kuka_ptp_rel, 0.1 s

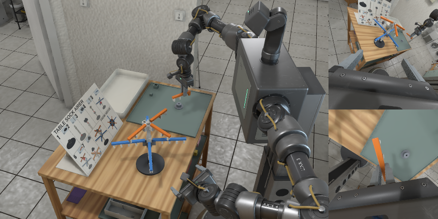R joints 86 68 -108 132 -74 -16 -58, 336 -400 220, 0 0 -100, 49 -87 0, 12. L joints 46 98 -65 133 -21 21 -92, 371 322 390, 34 -79 -52, -77 -55 33, 110. Torso joints 908. Base. Camera 449 1087 1368, 0 -76 -65, -100 1 -1

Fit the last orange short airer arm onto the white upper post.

R: PTP_REL {A1 4.68, A2 -2.98, A3 -2.52, A4 -0.35, A5 0.53, A6 2.81, A7 6.62}
R: GRIP(0.0)
L: PTP_REL {A1 0.22, A2 0.12, A3 0.28, A4 0.15, A5 -0.22, A6 0.10, A7 0.37}
SET_torso({t1 -2.2})
